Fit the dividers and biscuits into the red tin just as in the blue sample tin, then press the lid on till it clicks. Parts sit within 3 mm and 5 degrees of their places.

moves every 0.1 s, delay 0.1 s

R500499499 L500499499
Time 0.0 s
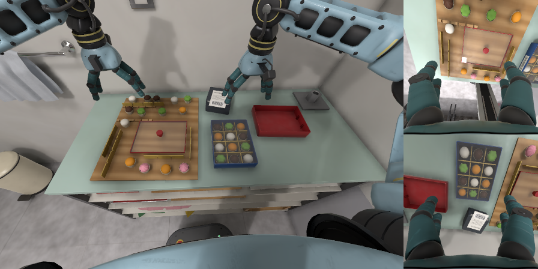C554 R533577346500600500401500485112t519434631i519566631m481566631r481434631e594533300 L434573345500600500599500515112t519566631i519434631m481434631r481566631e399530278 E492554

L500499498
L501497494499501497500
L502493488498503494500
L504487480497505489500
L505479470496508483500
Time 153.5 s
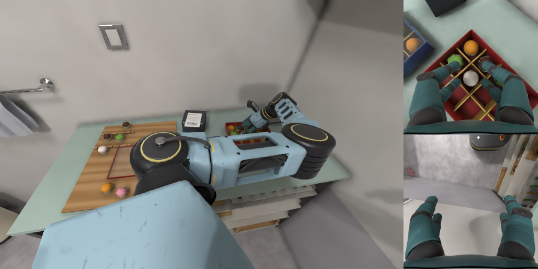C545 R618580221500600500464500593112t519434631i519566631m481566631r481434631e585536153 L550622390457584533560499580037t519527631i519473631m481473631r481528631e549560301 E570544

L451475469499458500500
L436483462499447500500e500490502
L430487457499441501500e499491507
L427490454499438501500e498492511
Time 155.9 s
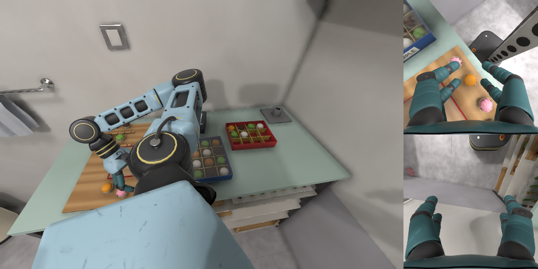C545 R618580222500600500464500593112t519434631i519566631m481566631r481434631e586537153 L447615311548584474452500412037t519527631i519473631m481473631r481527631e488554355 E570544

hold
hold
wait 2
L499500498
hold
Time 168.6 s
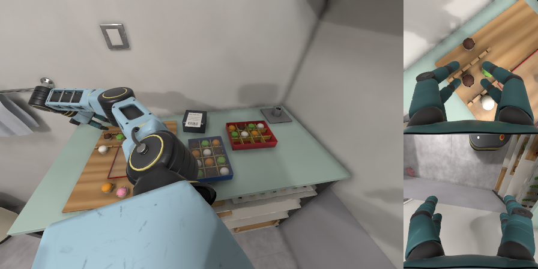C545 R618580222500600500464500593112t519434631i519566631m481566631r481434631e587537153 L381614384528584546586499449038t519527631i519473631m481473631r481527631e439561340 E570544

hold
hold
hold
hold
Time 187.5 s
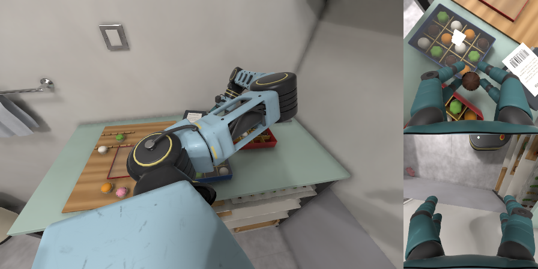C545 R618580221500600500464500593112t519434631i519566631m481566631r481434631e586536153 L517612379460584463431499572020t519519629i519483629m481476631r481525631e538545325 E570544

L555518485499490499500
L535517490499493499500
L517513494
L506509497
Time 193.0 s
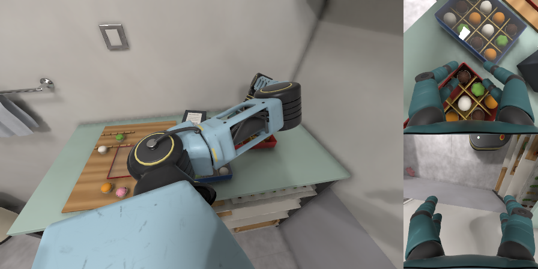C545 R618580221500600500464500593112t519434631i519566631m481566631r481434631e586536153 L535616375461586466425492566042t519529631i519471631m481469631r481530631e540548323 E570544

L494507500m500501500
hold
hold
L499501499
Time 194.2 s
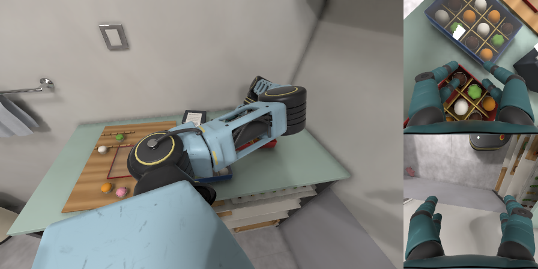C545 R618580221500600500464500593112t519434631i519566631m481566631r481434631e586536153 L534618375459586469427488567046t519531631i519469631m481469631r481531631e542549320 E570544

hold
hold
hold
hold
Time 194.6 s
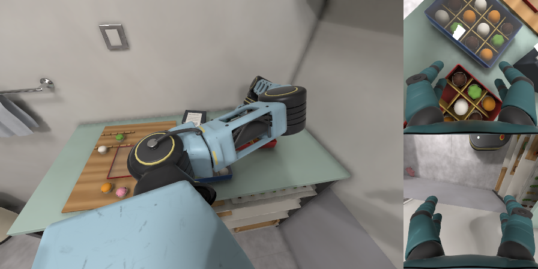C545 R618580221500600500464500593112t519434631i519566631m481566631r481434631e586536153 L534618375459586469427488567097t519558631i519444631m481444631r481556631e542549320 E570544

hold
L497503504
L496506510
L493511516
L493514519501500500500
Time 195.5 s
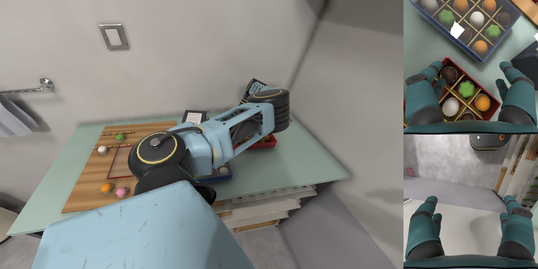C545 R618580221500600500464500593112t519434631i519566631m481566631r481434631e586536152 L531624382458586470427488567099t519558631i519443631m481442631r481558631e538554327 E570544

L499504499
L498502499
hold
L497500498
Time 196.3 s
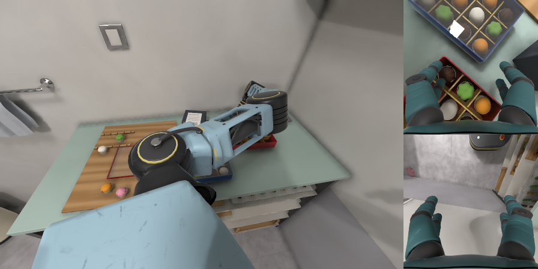C545 R618580221500600500464500593112t519434631i519566631m481566631r481434631e586536153 L531626382459586470427488567099t519558631i519443631m481442631r481558631e538555327 E570544

L504481486
L506480480
L506484480
L505489485
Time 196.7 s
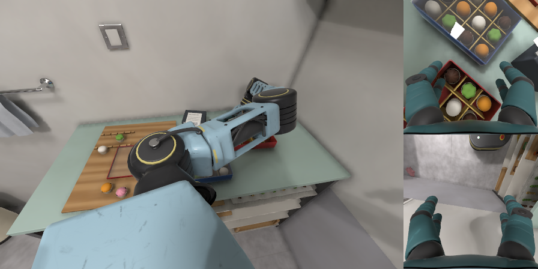C545 R618580221500600500464500593112t519434631i519566631m481566631r481434631e586536153 L532620378459586470427488567099t519558631i519443631m481442631r481558631e540551322 E570544

hold
hold
L499499499
hold
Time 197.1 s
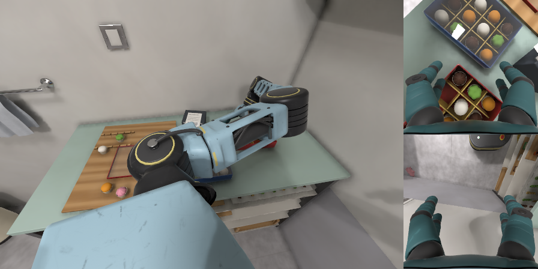C545 R618580221500600500464500593112t519434631i519566631m481566631r481434631e585536153 L533618375458586470427488567099t519558631i519443631m481442631r481558631e542549319 E570544

hold
L496499497500498500500t500495500i500505500m500506500r500494500
L490498494500496500500t500489500i500511500m500512500r500488500
L473495487499491500500t500489500i500511500m500512500r500488500
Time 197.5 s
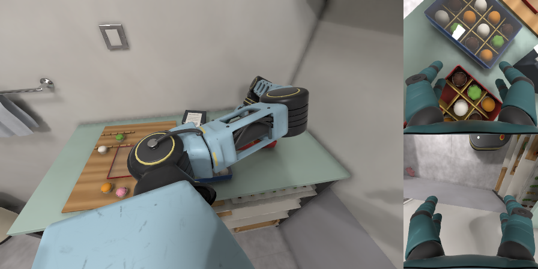C545 R618580221500600500464500593112t519434631i519566631m481566631r481434631e585536153 L533618375459586470426488566095t519556631i519445631m481444631r481555631e542549319 E570544

L456493479499485499500t500489500i500511500m500512500r500488500e501482494
L441490472498480499500t500489500i500511500m500512500r500488500e500479493
L431489467498476499500t500489500i500511500m500512500r500488500e497477497
L425488464498474499500t500489500i500511500m500512500r500488500e495481502
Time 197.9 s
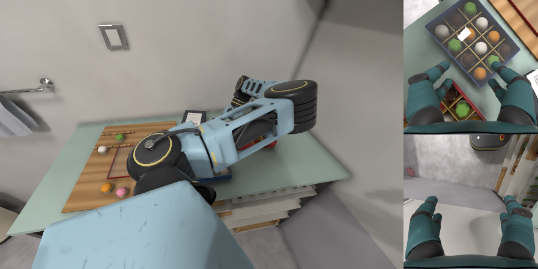C545 R618580221500600500464500593112t519434631i519566631m481566631r481434631e585536153 L519616368466586462416490553067t519541631i519458631m481459631r481541631e543544316 E570544

L422489462498473499500t500499500i500501500m500502500r500498500e492485509
L421490461498472499500t500495499i500507499m500507499r500493499e487485517
L420491461498472499500t500496500i500505500m500504500r500497500
L420492460498472499500i500505500
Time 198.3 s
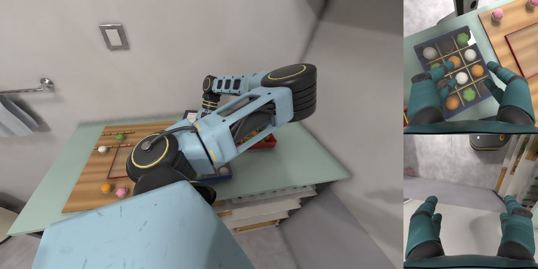C545 R618580221500600500464500593112t519434631i519566631m481566631r481434631e586536153 L494612355481586453403492524053t519534631i519465631m481467631r481533631e540538319 E570544

L420493460498473499500t500498500i500504500m500504500r500496500
L421494461498473499500t500494499i500509499m500509499r500490499
L422496461498473499500t500499500i500501500m500499500r500499500
L421497461499473499500t500501500m500498500r500502500
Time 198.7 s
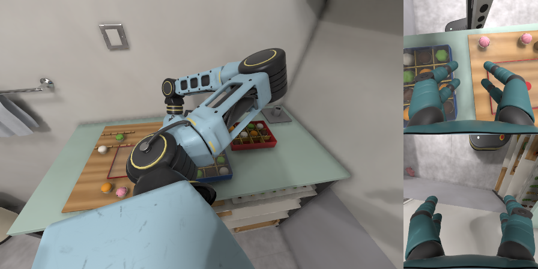C545 R618580221500600500464500593112t519434631i519566631m481566631r481434631e586536153 L469610342500585448400495493040t519528631i519472631m481473631r481527631e531535331 E570544

L420498460499473499500
L420499460499473499500
L420500459499473499500
L419501459500473499500
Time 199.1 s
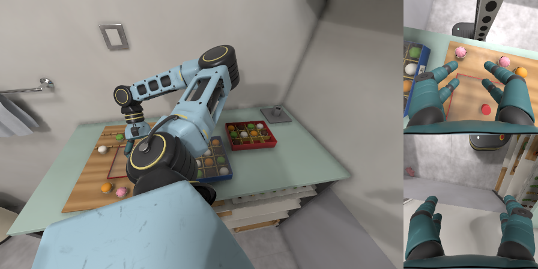C545 R618580221500600500464500593112t519434631i519566631m481566631r481434631e586536153 L444610329519584450408498462044t519531631i519470631m481470631r481530631e509538348 E570544

L420503459500473499500
L426505461500475499500
L436507465500479499500
L456510474500485500500
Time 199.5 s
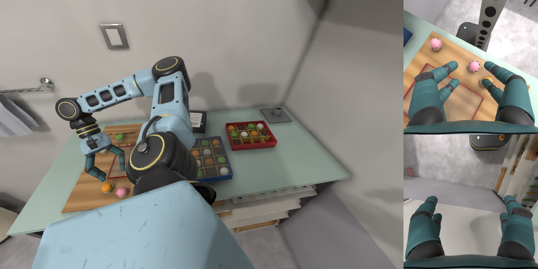C545 R618580222500600500464500593112t519434631i519566631m481566631r481434631e586536153 L420611317535584458423500436044t519531631i519470631m481470631r481530631e476546355 E570544

L474511484501491501500
L488510492
L495506497
hold
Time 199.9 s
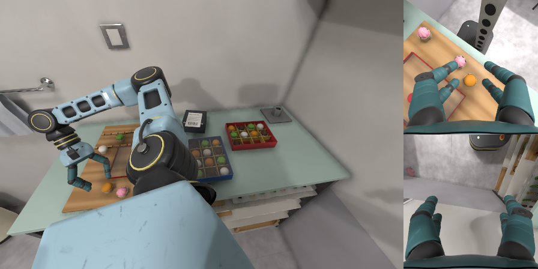C545 R618580222500600500464500593112t519434631i519566631m481566631r481434631e587536153 L411614312540584462431500428044t519531631i519470631m481470631r481530631e461552352 E570544

L498501499
hold
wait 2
L500504499
L500510500
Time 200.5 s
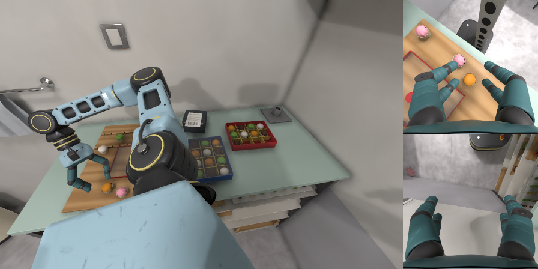C545 R618580222500600500464500593112t519434631i519566631m481566631r481434631e586536153 L410615312539584462431500428044t519531631i519470631m481470631r481530631e461552352 E570544

L500520501
L500529501
L500532501500501500500
L500529500
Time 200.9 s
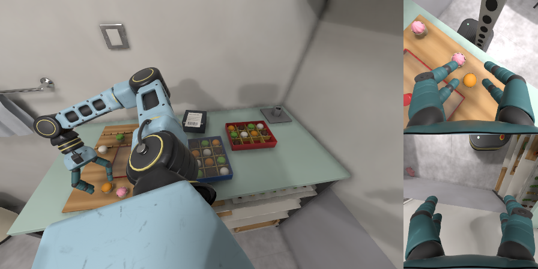C545 R618580222500600500464500593112t519434631i519566631m481566631r481434631e586536153 L411620313539584462431500428044t519531631i519470631m481470631r481530631e460553352 E570544

L500519500
L500511499500500500500
hold
hold
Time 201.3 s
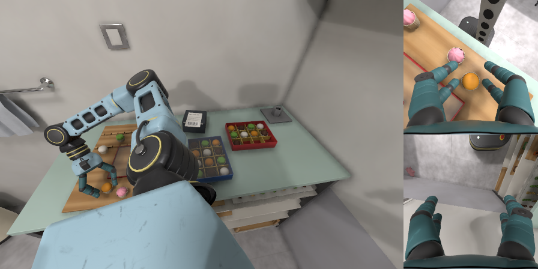C545 R618580222500600500464500593112t519434631i519566631m481566631r481434631e587536153 L411628313539584462430500429044t519531631i519470631m481470631r481530631e458554351 E570544

hold
hold
Lt500488500i500512500m500512500r500488500
L499500499
L500501499501500500500t500488500i500512500m500512500r500488500
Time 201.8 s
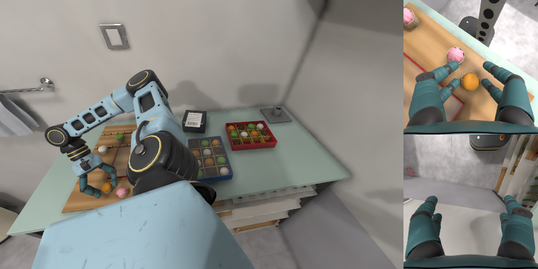C545 R618580222500600500464500593112t519434631i519566631m481566631r481434631e586536153 L411628313539584462430500428035t519525631i519474631m481474631r481526631e458554351 E570544

Lt500500499i500502499m500503499r500497499
Lt500499498i500504497m500507497r500493497
L499500499t500500499i500503498r500492497
L499497499m500508498
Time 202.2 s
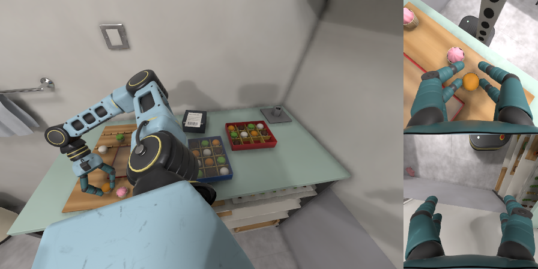C545 R618580222500600500464500593112t519434631i519566631m481566631r481434631e586536153 L411629313539584462430500428021t519520630i519482630m481477631r481523631e458554351 E570544

L499492499m500507498
L500480499
L502468500
L511461504
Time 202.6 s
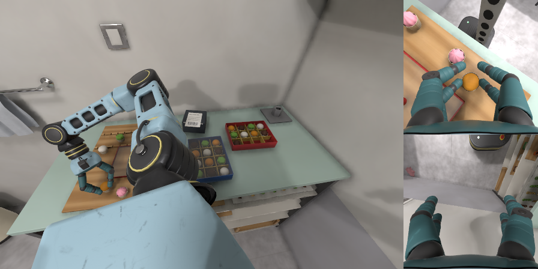C545 R618580222500600500464500593112t519434631i519566631m481566631r481434631e587536153 L411625313539584462430500428018t519519630i519484629m481477631r481523631e459554351 E570544

L523461508500499500500
L543470517
L560479525
L573487530499498499500
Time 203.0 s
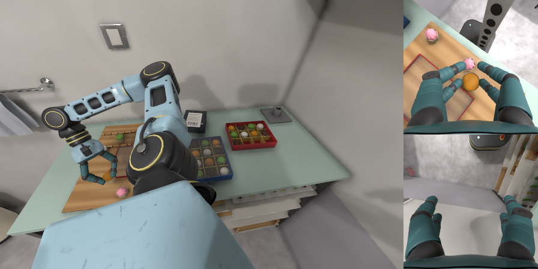C545 R618580222500600500464500593112t519434631i519566631m481566631r481434631e587536153 L420613317538585463431500428018t519519630i519484629m481477631r481523631e468549354 E570544

L580491532
L582494533500498499500
L582495533500498499500
L582495533
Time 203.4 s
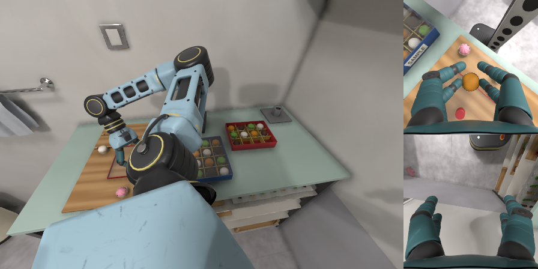C545 R618580222500600500464500593112t519434631i519566631m481566631r481434631e586536153 L445610328538585463432499427018t519519630i519484629m481477631r481523631e492540353 E570544

L583496533500498498500
L584497534500498498500
L586498535500497498500
L585500534
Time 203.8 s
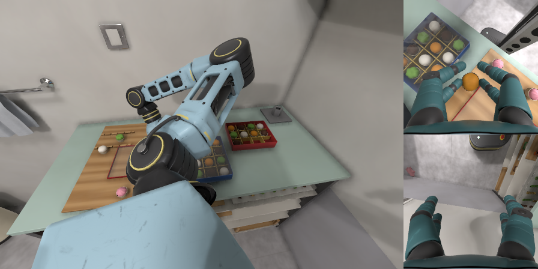C545 R618580222500600500464500593112t519434631i519566631m481566631r481434631e586536153 L473610340539585464433499426018t519519630i519484629m481477631r481523631e516533343 E570544

L585501534
L584502534501498498500
L583503534501497498500
L583504534
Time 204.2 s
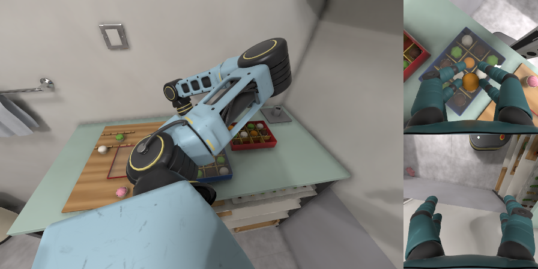C545 R618580222500600500464500593112t519434631i519566631m481566631r481434631e586536153 L500610352540584464434499425018t519519630i519484629m481477631r481523631e530531330 E570544

L583505534500497499500
L584506534
L583507533501497499500
L579508532
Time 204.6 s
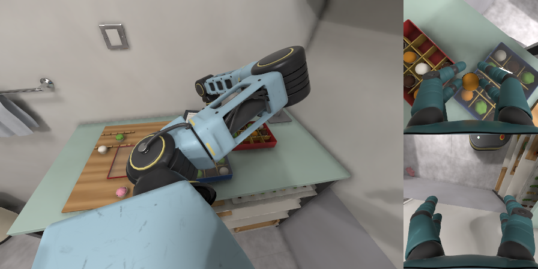C545 R618580221500600500464500593112t519434631i519566631m481566631r481434631e586536153 L527612364540584464436498423018t519519630i519484629m481477631r481523631e536532323 E570544

L572510528
L554512521501498498500
L535513514
L518511507
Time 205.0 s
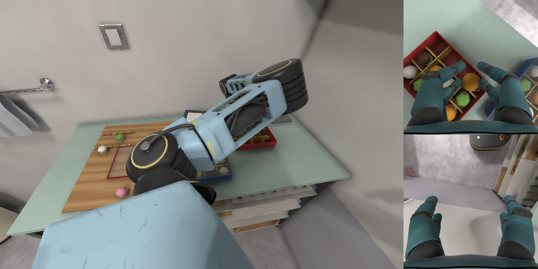C545 R618580221500600500464500593112t519434631i519566631m481566631r481434631e585536153 L549616373541584465437498422018t519519630i519484629m481477631r481523631e537538323 E570544

L507507503
hold
L500501499
hold
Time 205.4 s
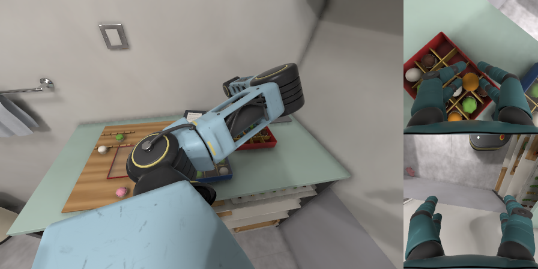C545 R618580221500600500464500593112t519434631i519566631m481566631r481434631e586536153 L552618375542584466438500422018t519519630i519484629m481477631r481523631e537540324 E570544

hold
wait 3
L500501500
L501504499
L503510498
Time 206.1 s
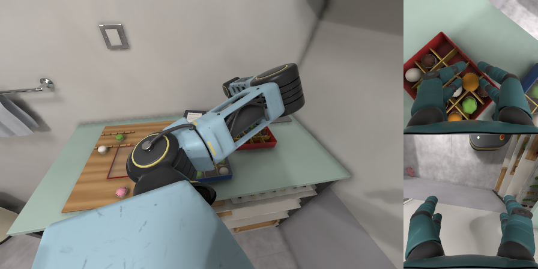C545 R618580221500600500464500593112t519434631i519566631m481566631r481434631e586536153 L552619375542584466438500422018t519519630i519484629m481477631r481523631e537540324 E570544

L505515497500499499500
L506520496
L506521496
L505517496500500500500
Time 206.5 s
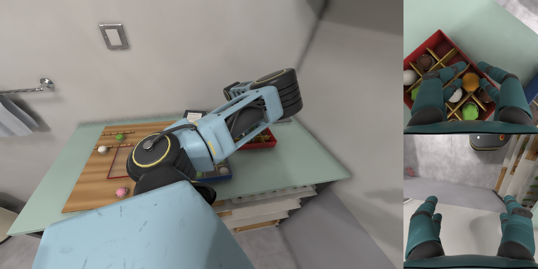C545 R618580221500600500464500593112t519434631i519566631m481566631r481434631e586536153 L554624374543584466438500421018t519519630i519484629m481477631r481523631e538542325 E570544

L503512496
L501507497
hold
L499501499
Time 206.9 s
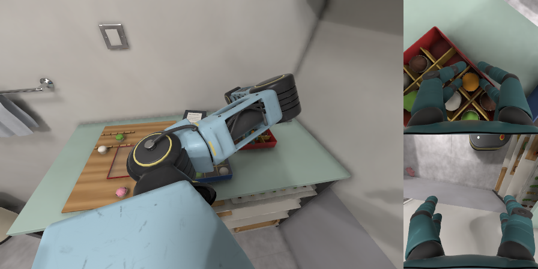C545 R618580221500600500464500593112t519434631i519566631m481566631r481434631e586536153 L556628373543584466438500421018t519519630i519484629m481477631r481523631e538545325 E570544

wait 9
L499500499
Lt500502500i500498501m500505499r500495499
Lt500505501i500493502m500500499r500500499
Lt500508501i500489502m500497500r500503500
Lm500496500r500504500
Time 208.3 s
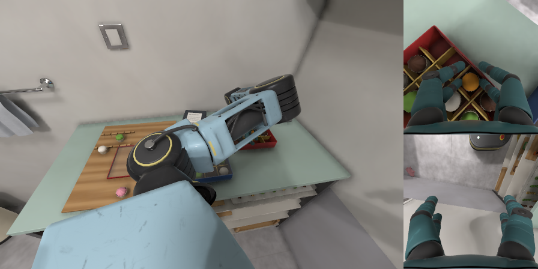C545 R618580221500600500464500593112t519434631i519566631m481566631r481434631e586536153 L556629373543584466438500421024t519522630i519481630m481476631r481524631e538546325 E570544

hold
L498498499i500497500r500504500
L498494500r500504501
L495485502r500505501
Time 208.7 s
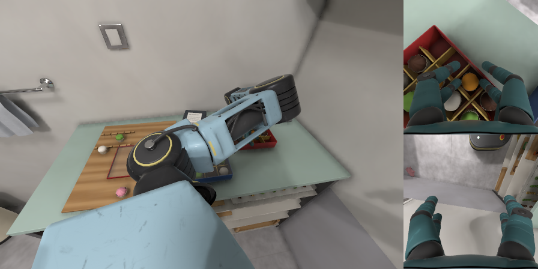C545 R618580221500600500464500593112t519434631i519566631m481566631r481434631e586536153 L555629373543584466438500421037t519527631i519474631m481474631r481525630e538546325 E570544

L492476504
L485466503500501500500
L476462502500503500500r500499500
L460467499500507500500
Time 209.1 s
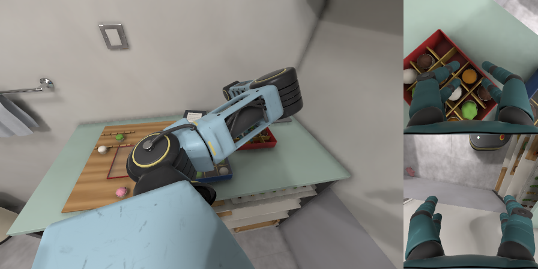C545 R618580221500600500464500593112t519434631i519566631m481566631r481434631e586536153 L552621374543584466438500421037t519527631i519473631m481473631r481529631e538542325 E570544

L444475497500511500500
L428483495500514500500e485490516
L419487493499516500500
L414490492499517501500
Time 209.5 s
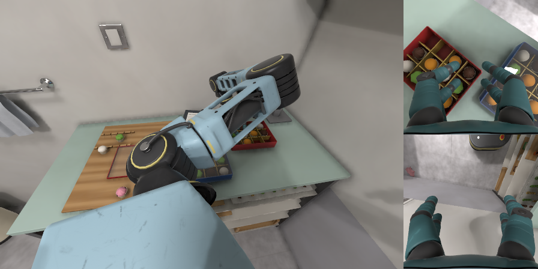C545 R618580221500600500464500593112t519434631i519566631m481566631r481434631e586536153 L534613374539584462429501429037t519527631i519473631m481473631r481528631e535536327 E570544

L414492492499517501500
L413492492499517501500
L412493491499518501500
L412494491500518501500
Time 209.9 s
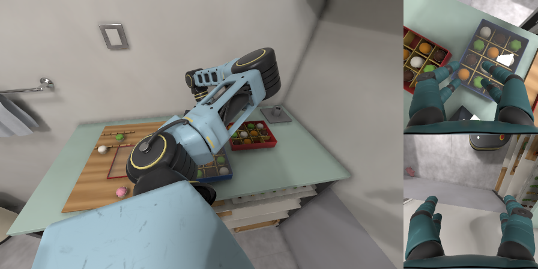C545 R618580221500600500464500593112t519434631i519566631m481566631r481434631e586536153 L505610371531584455417501444037t519527631i519473631m481473631r481528631e528536334 E570544

L412495491500518501500
L412496491500517501500
L411496491499518501500e461507526
L410497491499518501500
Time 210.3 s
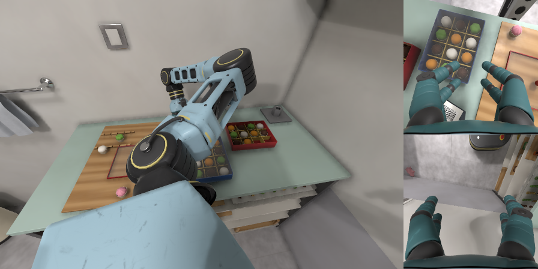C545 R618580221500600500464500593112t519434631i519566631m481566631r481434631e586536153 L477608368522584451408501461037t519527631i519473631m481473631r481528631e518538343 E570544

L410498491500518501500
L411500490500518501500
L412501490500518501500
L412502490500518501500
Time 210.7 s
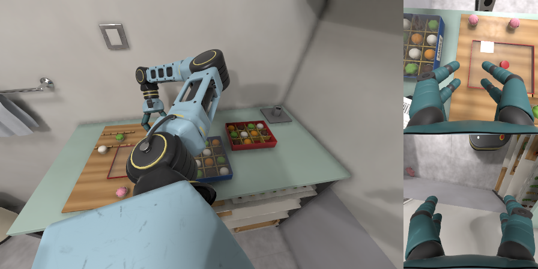C545 R618580221500600500464500593112t519434631i519566631m481566631r481434631e586536153 L448608365512584447402501480037t519527631i519473631m481473631r481528631e503541351 E570544

L411502491501518501500
L411503491501517501500
L412504491501517502500
L412505490500518502500
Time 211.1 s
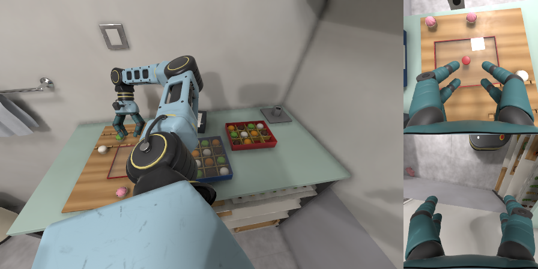C545 R618580221500600500464500593112t519434631i519566631m481566631r481434631e586536153 L419609362502584445400502499037t519527631i519473631m481473631r481528631e485546355 E570544

L413506490501518502500
L420507491501516501500
L431510492501514501500
L451512494501510501500
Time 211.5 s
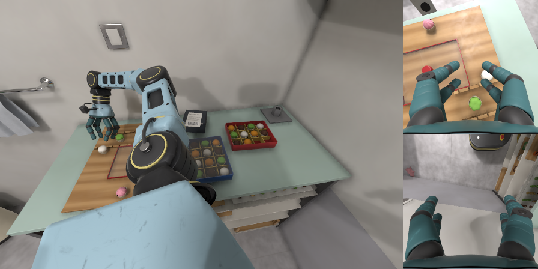C545 R618580221500600500464500593112t519434631i519566631m481566631r481434631e586536153 L391611359492584446401501517037t519527631i519473631m481473631r481528631e465552353 E570544

L471512496
L486510498
L494506499501502501500
L498503499
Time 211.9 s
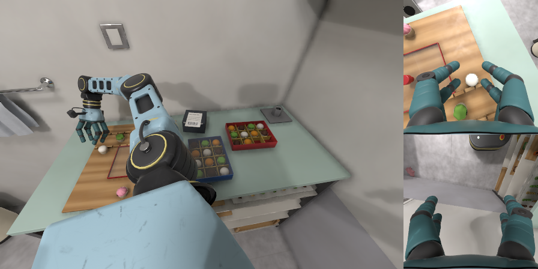C545 R618580222500600500464500593112t519434631i519566631m481566631r481434631e587536153 L382615358488584447403501523037t519527631i519473631m481473631r481528631e454556349 E570544

hold
hold
hold
L499504499t500504500i500496500m500497500r500503500
L499510499
